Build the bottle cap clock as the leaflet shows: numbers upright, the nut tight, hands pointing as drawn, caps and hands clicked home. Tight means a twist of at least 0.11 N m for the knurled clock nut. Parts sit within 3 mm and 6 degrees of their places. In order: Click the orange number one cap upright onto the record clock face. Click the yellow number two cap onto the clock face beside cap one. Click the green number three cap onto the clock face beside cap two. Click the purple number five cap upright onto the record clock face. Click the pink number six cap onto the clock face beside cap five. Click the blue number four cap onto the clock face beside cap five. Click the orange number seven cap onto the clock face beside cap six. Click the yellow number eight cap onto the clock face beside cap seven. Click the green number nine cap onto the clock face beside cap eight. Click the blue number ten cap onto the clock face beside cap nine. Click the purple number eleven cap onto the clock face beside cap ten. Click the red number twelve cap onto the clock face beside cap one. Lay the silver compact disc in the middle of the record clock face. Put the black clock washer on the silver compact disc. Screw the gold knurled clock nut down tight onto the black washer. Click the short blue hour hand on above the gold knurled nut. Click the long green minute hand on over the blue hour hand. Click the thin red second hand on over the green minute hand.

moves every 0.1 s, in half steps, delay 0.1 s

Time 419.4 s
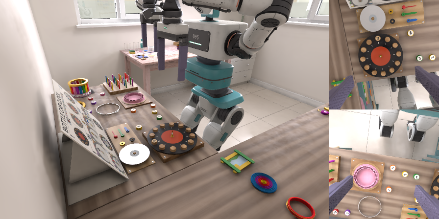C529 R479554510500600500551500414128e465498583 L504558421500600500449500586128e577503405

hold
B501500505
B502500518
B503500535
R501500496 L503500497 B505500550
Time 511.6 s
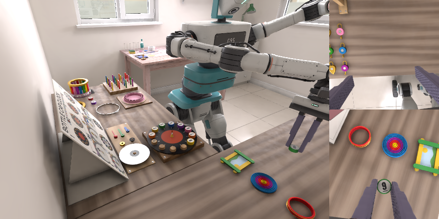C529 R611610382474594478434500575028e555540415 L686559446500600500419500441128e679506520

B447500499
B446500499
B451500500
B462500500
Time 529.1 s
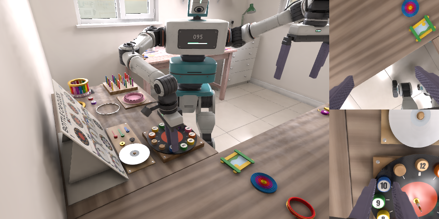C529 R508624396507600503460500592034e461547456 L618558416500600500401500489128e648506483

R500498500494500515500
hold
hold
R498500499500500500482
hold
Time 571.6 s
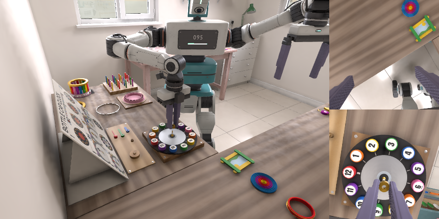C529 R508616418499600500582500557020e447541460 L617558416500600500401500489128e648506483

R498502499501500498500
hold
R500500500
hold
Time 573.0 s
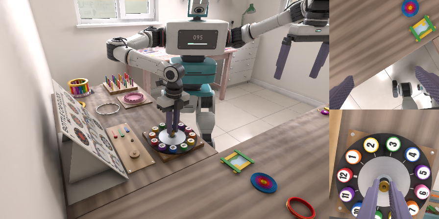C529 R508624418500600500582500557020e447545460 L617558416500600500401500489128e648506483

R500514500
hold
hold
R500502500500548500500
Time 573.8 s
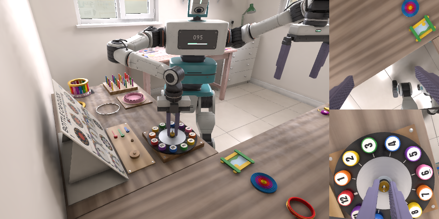C529 R508626418500600500599500485020e447547461 L618558416500600500401500489128e648506483

R498502499500614500500
R498502499500614500500
R500502500500612500500
R498502499500612500500
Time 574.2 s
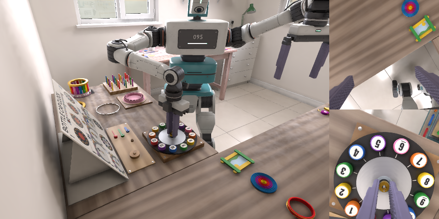C529 R508626418500600500553500415020e447547461 L618558416500600500401500489128e648506483

R497502501500612500500
R497502501500612500500
R499502502500612500500e497498501
R499502502500614500500
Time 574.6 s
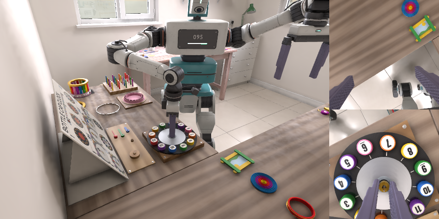C529 R508626418500600500472500404020e447547461 L618559416500600500401500489128e648506483

R499502502500612500500
R499502502500612500500
R499502502500612500500
R499502502500612500500
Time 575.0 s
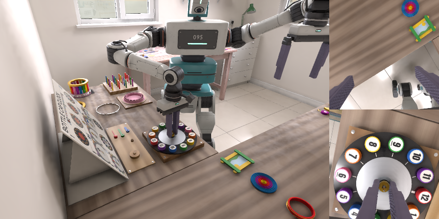C529 R508626418500600500414500448020e447548461 L617558416500600500401500489128e648506483

R499502502500612500500
R499502502500612500500e500500500
R501502503500614500500
R501502503500614500500
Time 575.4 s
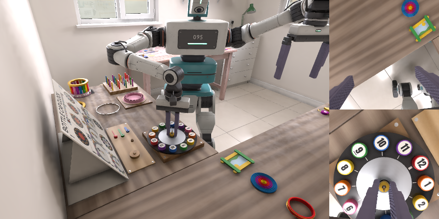C529 R508626418500600499408500540020e447549461 L617558416500600500401500489128e648506483

R501502503500612500500
R502500501501612498500
R502500501501612498500
R500500500500612500500e500500500
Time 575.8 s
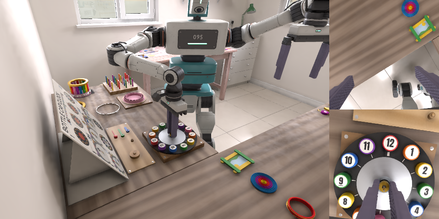C529 R508626418500600500470500595020e447550461 L617558416500600500401500489128e648506483

R500500500500604500500
R500500500500564500500
R500500500500524500500
hold
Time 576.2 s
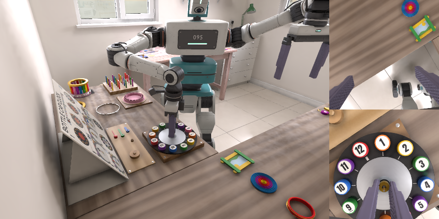C529 R508626418500600500519500598020e447550461 L617558416500600500401500489128e648506483

hold
R500500500500500500510
R500500500500500500507
hold
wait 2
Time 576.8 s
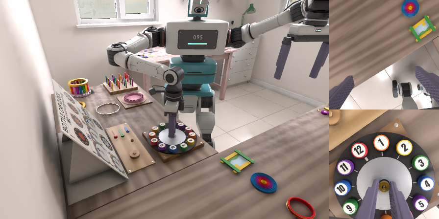C529 R508626418500600500520500598027e447550461 L617558416500600500401500489128e648506483

hold
R500500500500492500500
R500500500500450500500
R500500500500408500500
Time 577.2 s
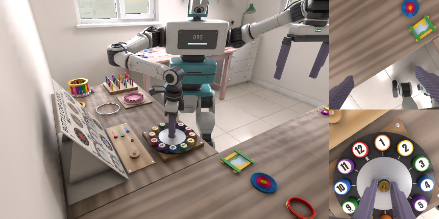C529 R508626418500600500504500600027e447550461 L617558416500600500401500489128e648506483

R500500500500390500500
R500500500500386500500
R500500500500384500500
R500500500500384500500
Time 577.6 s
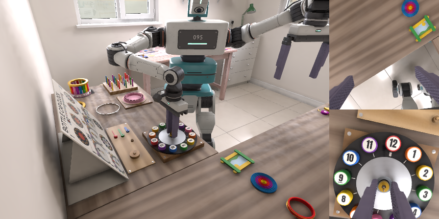C529 R508626418500600500427500569027e447550461 L617558416500600500401500489128e648506483

R501500498500384500500e503490497
R501500498500384500500
R500500500500386500500
R499500502500386500500
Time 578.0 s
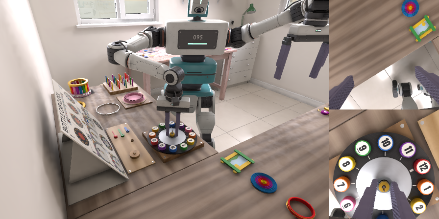C529 R508626418500600500400500499027e447548461 L617558416500600500401500489128e648506483

R500500500500384500500
R500500500500384500500
R500500500500386500500
R500500500500386500500
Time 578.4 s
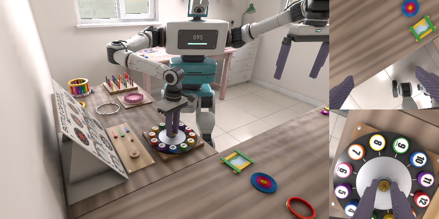C529 R508626418500600499444500417027e447548461 L617558416500600500401500489128e648506483

R500500500500384500500
R500500500502384501500
R500500500502384501500e503492499
R500500500500384500500
